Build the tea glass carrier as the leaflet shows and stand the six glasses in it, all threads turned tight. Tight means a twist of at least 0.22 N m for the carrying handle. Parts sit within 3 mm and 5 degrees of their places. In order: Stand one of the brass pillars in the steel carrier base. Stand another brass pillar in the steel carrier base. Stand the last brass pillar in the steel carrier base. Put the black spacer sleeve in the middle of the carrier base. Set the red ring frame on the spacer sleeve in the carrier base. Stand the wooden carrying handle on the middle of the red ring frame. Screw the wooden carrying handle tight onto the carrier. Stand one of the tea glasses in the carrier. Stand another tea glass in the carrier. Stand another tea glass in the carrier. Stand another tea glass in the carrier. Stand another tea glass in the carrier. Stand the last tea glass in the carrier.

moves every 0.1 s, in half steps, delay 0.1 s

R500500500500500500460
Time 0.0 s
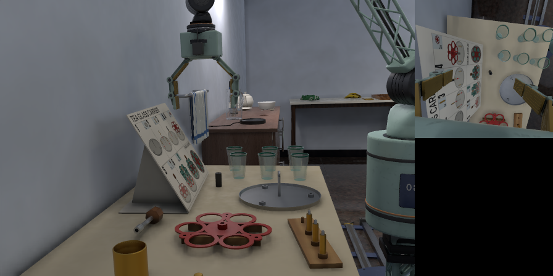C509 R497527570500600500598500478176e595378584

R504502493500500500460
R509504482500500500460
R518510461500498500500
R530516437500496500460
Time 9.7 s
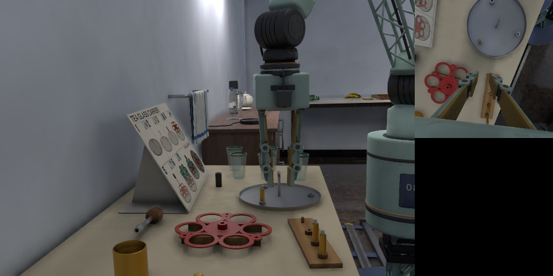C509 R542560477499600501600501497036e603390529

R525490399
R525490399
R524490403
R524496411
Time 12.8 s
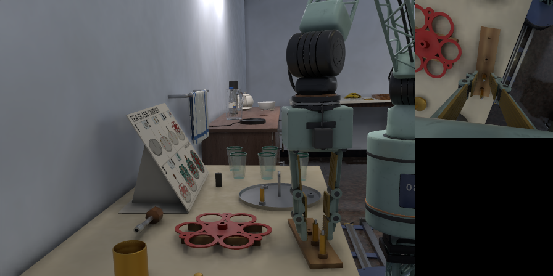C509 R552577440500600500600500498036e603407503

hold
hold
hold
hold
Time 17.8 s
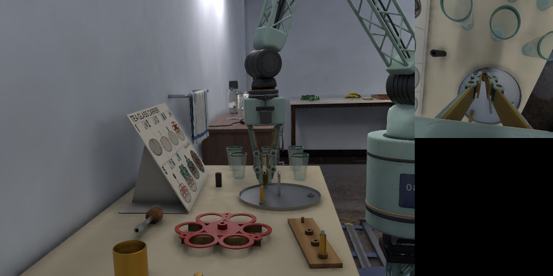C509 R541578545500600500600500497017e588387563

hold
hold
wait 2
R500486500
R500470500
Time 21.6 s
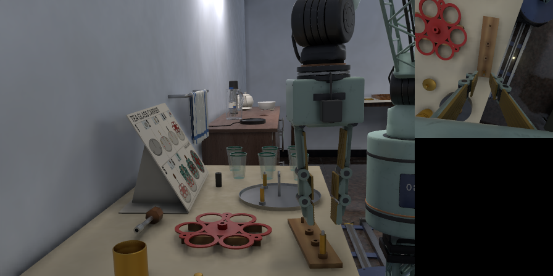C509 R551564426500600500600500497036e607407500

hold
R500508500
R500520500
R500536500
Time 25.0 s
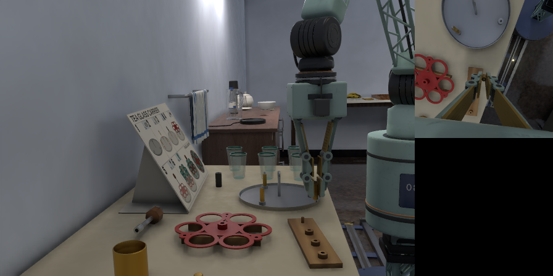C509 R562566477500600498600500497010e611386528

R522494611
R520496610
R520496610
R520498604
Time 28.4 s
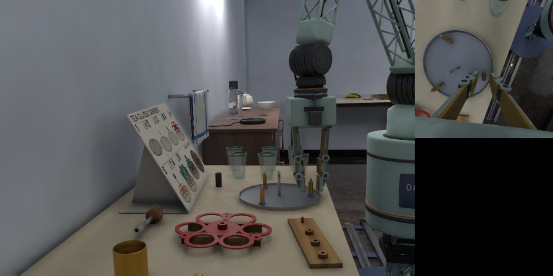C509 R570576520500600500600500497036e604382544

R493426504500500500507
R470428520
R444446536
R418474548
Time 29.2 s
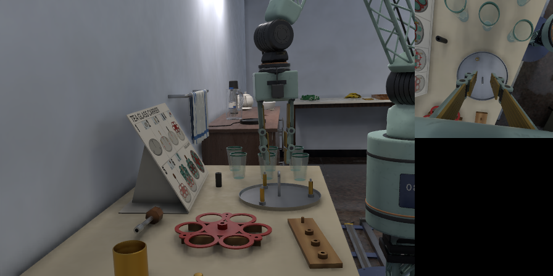C509 R544560536502600499600498497043e603377563

R403504561503502503500
R403504561
R403504559
R405506559
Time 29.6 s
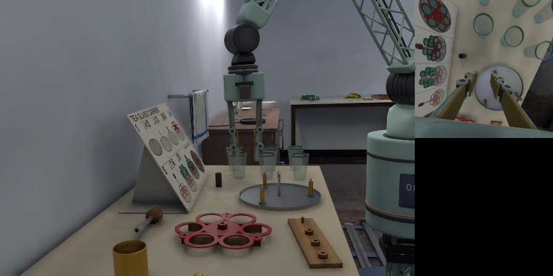C509 R525560548502600499600498496043e594381569

R410508556
R430518543
R454528528
R478530513
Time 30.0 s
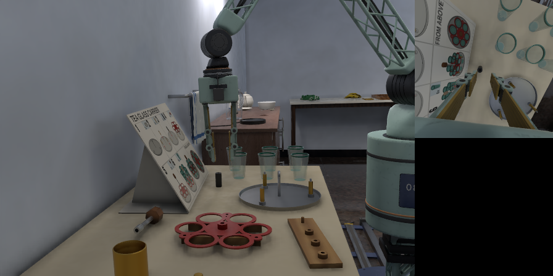C509 R508563558502600499600498496043e581389575

R490526506
R500520500
R500514500
R500506500
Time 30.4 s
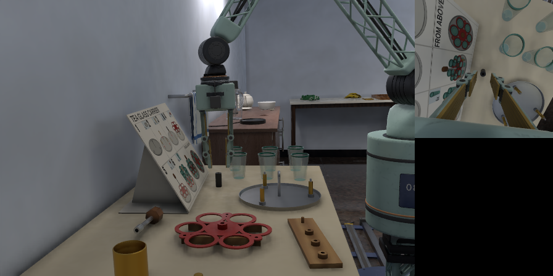C509 R507567559501600500600499496043e579391575

R500504500
hold
hold
hold
R498512501500508500500
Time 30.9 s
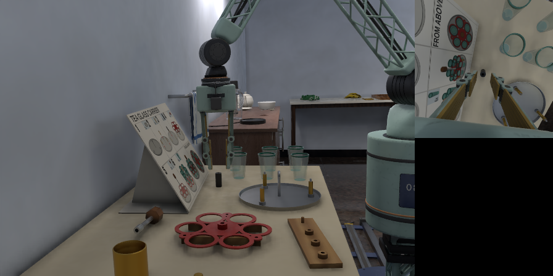C509 R507568559500600500600500496043e578391575

R497524503500516500500
R495536503500514500500
R499540504
R500536502500502500500
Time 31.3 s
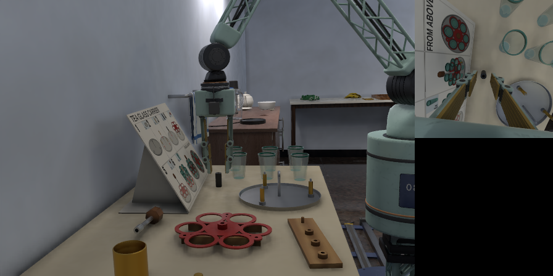C509 R506572560500600500599500488043e575394574

R500524500500502502500
hold
hold
R500500500
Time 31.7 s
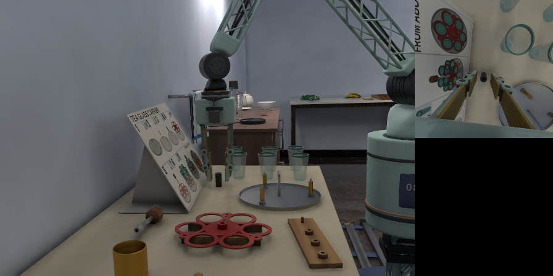C509 R506578560500600500599500486043e572397574

R500500500500500500460
R500500500500500500460
R500500500500500500460
R500502500500500500468
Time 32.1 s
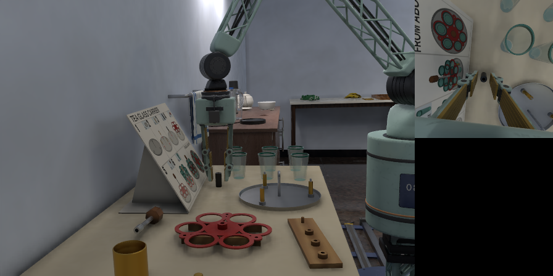C509 R506578560500600500599500486032e572397574

hold
hold
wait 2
R500490500
R500476500
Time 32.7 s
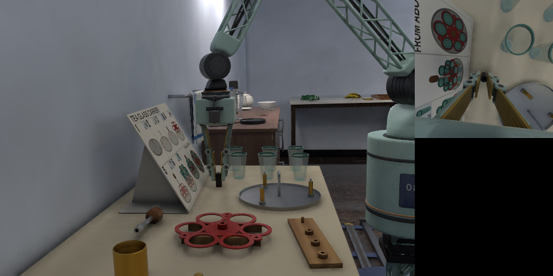C509 R506578560500600500599500486018e572397574

R507454496
R518442486500498500500
R539440468500496498500
R555450452500496498500
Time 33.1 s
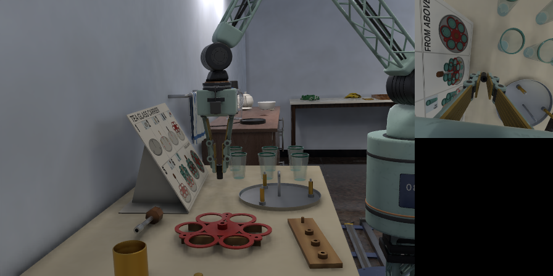C509 R508569558499600500599501487018e578391574

R570458441500496498500
R575462438500494498500
R575466438499494496500
R575468438497494495500
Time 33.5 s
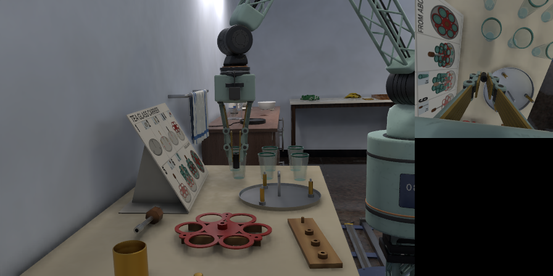C509 R522560547498600501600502491018e593382568

R575468438497494495500
R575466438
R570470441499496496500
R564480448499494496500
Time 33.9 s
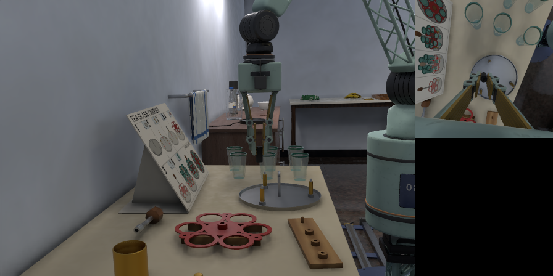C509 R538552533498600501600502494018e606375563

R542498463
R523516481
R508524494
R502520499
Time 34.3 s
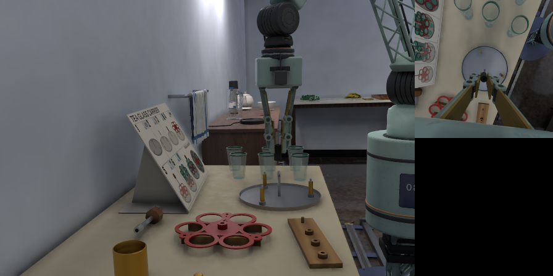C509 R548551525499600501600501497018e612373559

R498514500498500500500
R499510498
R500506500
R500504500
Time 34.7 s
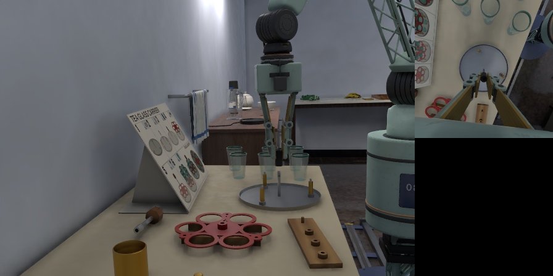C509 R548555525500600500600500497018e609375558

hold
hold
hold
R500506500
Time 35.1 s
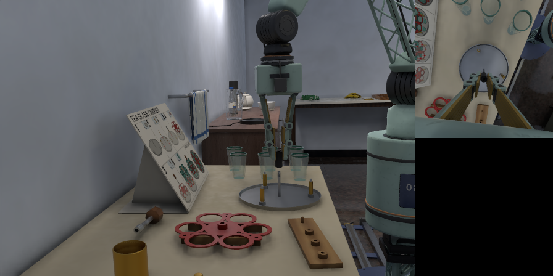C509 R548555525500600500600500497018e609375558

R500512500
R500516500
R502514500
R500512500
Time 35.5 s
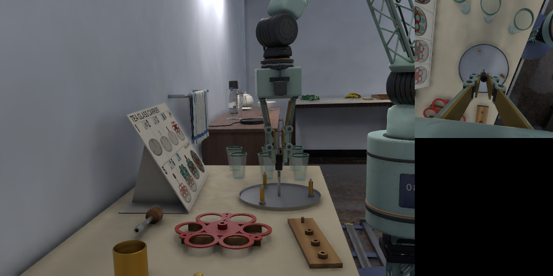C509 R549558525500600500600500497018e608376557

R500510500
hold
hold
hold
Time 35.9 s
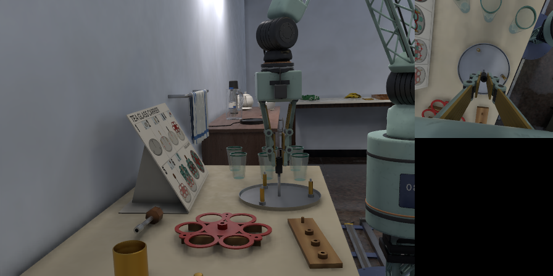C509 R549559525500600500600500497018e606377556

R500510500
R500522500
R500538500
R500548500
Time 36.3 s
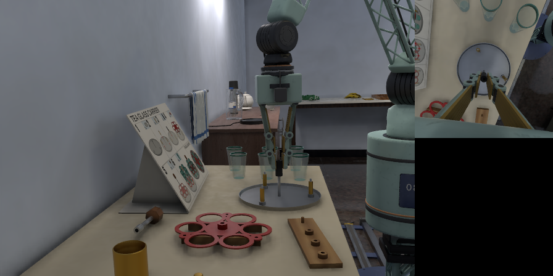C509 R549563525500600500600500497018e605378555

R500552500
R500546500
R500536500
R500526500
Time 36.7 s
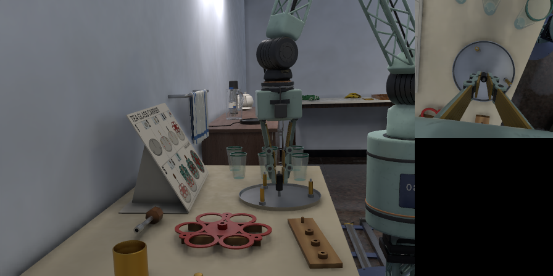C509 R549573525500600500600500497018e597384551

R500518500
R500512500500500500526
R500508500
hold
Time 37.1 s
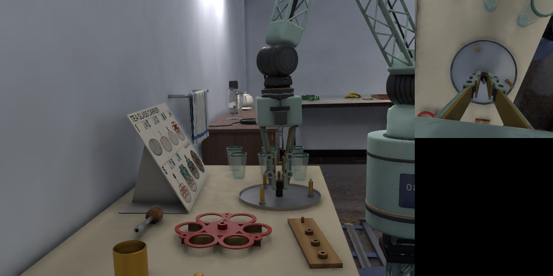C509 R548577525500600500600500497018e594386550

hold
hold
hold
hold
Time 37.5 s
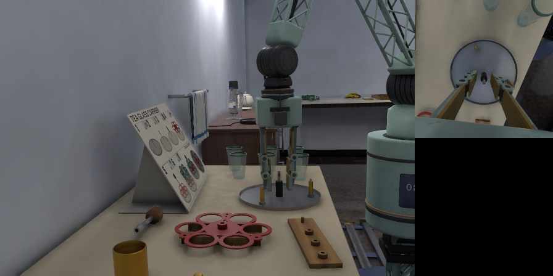C509 R548577525500600500600500497044e594387549

hold
R500488500
R500472500
R501450496
R499438487
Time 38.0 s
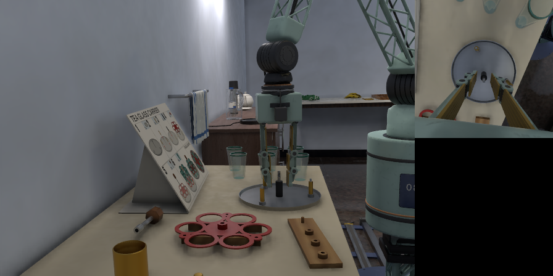C509 R549573525500600500600500497044e596385551

R496448458500506500500
R487470427500514500500
R478490406500518498500
R470498402500518500500
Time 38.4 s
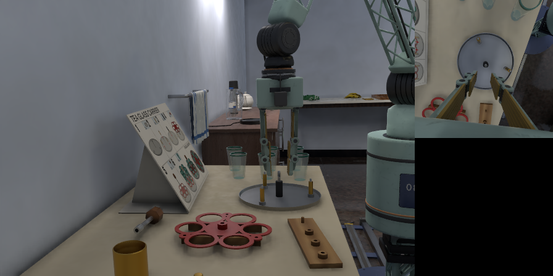C509 R546563511500600500599500488044e603382547

R458502403498520500500
R448502409498520500500
R434502416498520501500
R431504419498520501500
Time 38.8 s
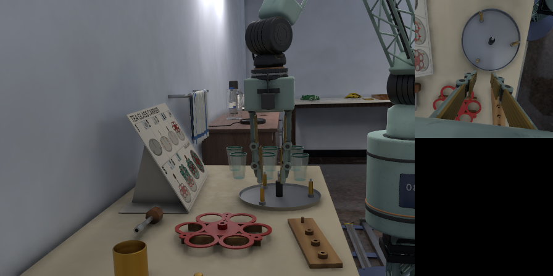C509 R537563493501600502597499475044e599387538

R428502423495520503500
R426504422495520503500
R426502422497520503500
R426504422497520503500
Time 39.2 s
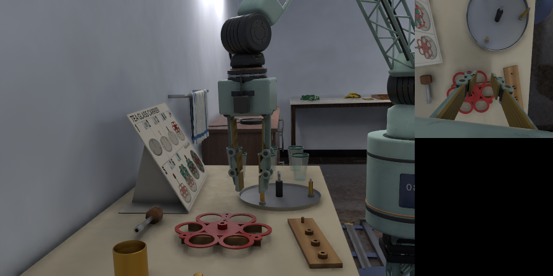C509 R520563475501600502591499459044e589401527

R430506425497518503500
R436508433497516503500
R454520452495512503500
R474528473495508503500
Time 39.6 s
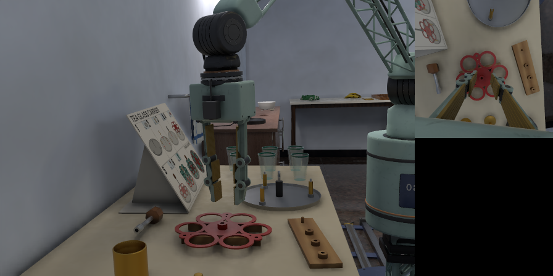C509 R508564461502600502586499449044e583410520

R488528491
R495522497
R498514500
R498512500
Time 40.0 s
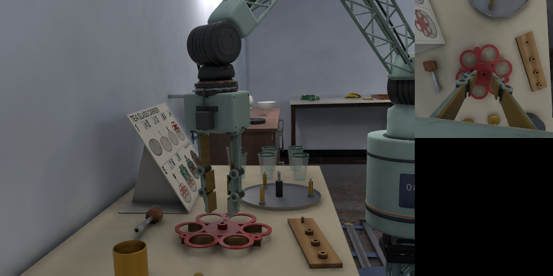C509 R506570459501600500585499447044e580415518

R500508500500500502500
hold
R500502500
hold
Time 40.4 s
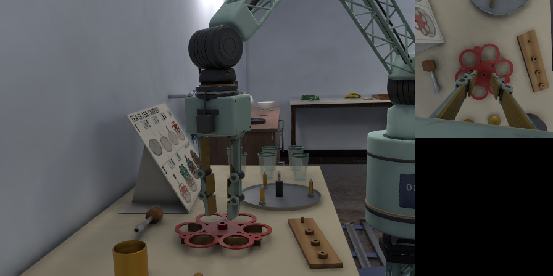C509 R505571459500600500585500447044e580416517

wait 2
R500508500
R500516500
R500522500
R502522500
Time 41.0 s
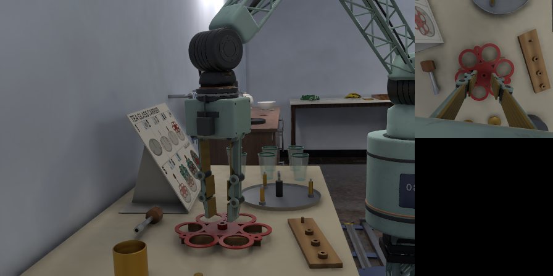C509 R505573459500600500585500447044e579416517

R500520500
R500516500
hold
hold
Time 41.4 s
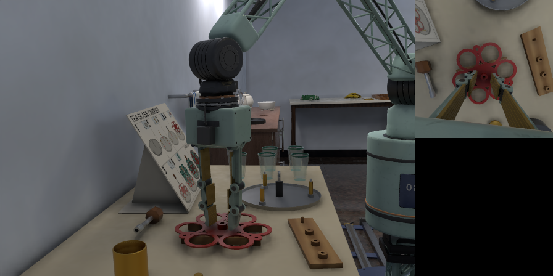C509 R506577459500600500585500447044e578419516

hold
R500500500500500500460
R500500500500500500460
R500500500500500500460
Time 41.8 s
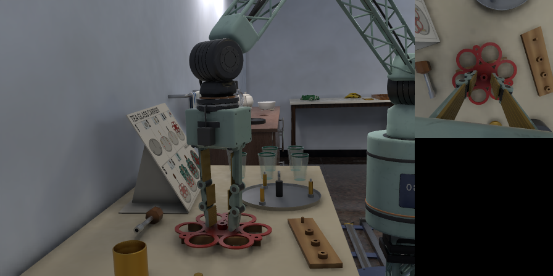C509 R506577459500600500585500447044e578419516

R500500500500500500460
hold
hold
hold
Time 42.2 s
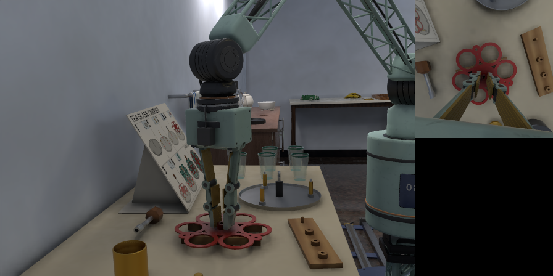C509 R506577459500600500585500447020e578419516

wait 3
R500488500
R501472502
R505450512500498500500
R515436524500494500500
R533442551500488500500
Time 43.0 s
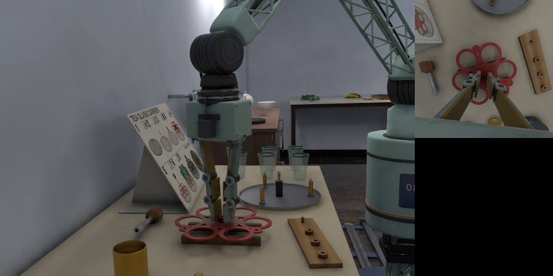C509 R506572460500600500585500448020e580415518

R550460574500484498500
R559474589500482498500
R560476591503480497500
R560478591505480497500
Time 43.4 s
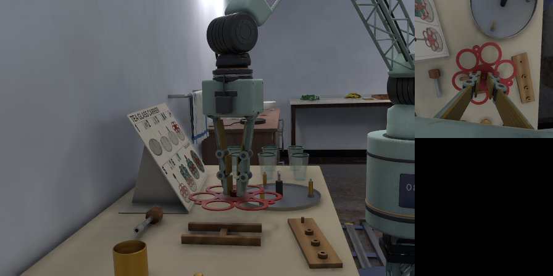C509 R515563474498600498591501458020e588400529

R560480591505482497500
R560480591505480497500
R560478593503480495500
R560478591503480495500
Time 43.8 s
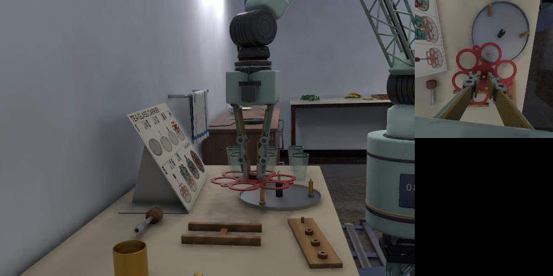C509 R529558494498600498596502472020e597388541

R560478593505480497500
R558480590505480497500
R557484586505482497500
R543498566503486497500
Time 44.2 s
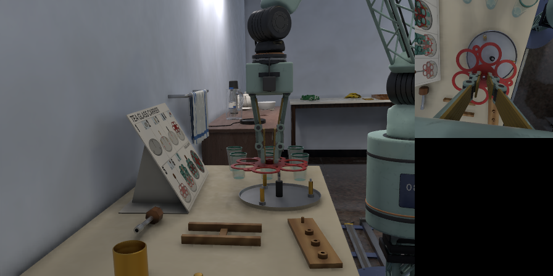C509 R542554514498600498599501487020e607377554

R527514542505492497500
R512524519505496495500
R503524505
R500518500
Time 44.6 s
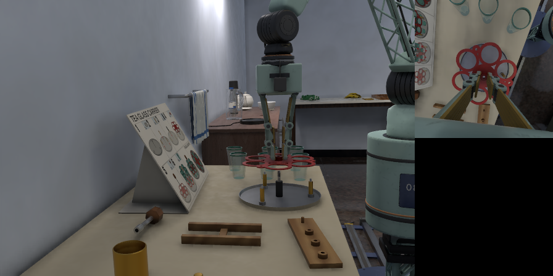C509 R549556525500600499600500494020e609375558

R500512500
R500506500500500502500
hold
hold
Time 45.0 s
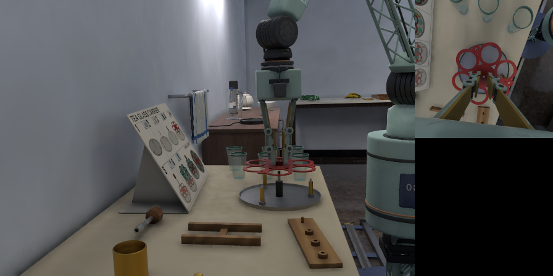C509 R548559525500600500600500494020e607377557

R500500500
R500500500
hold
R502500500
R500508500
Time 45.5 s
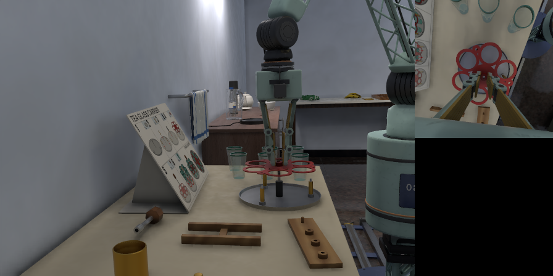C509 R548559525500600500600500494020e607377556

R500518500
R500526500
R500530500
R500526500
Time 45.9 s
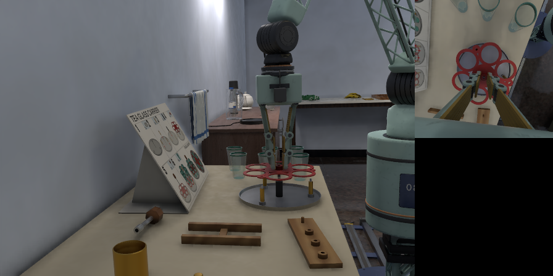C509 R549562525500600500600500494020e604378555

R500520500
R500514500
R500512500
hold
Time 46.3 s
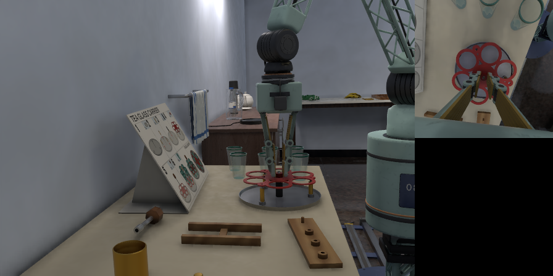C509 R549568525500600500600500494020e601381553

hold
hold
R500504500
R500510500500500500524
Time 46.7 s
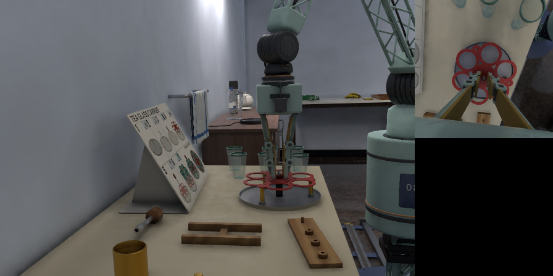C509 R549568525500600500600500494020e600381553

hold
R500502500
hold
hold
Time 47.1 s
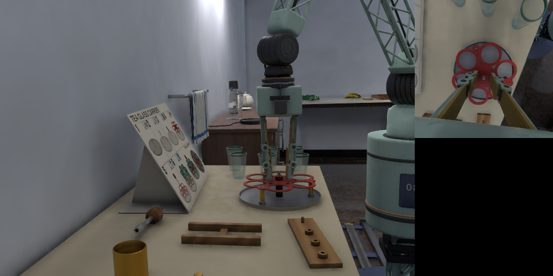C509 R549570525500600500600500494044e599382552

hold
hold
hold
R500486500
R498470500
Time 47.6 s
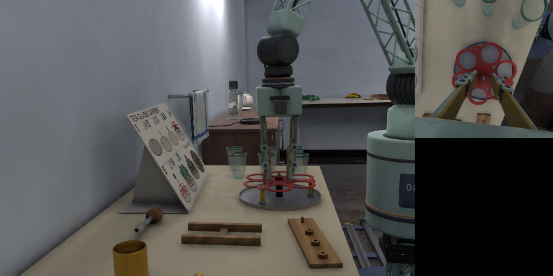C509 R549570525500600500600500494044e599382552

R493448496
R482438489500500500485
R455450473500502500500
R427476453500504498500
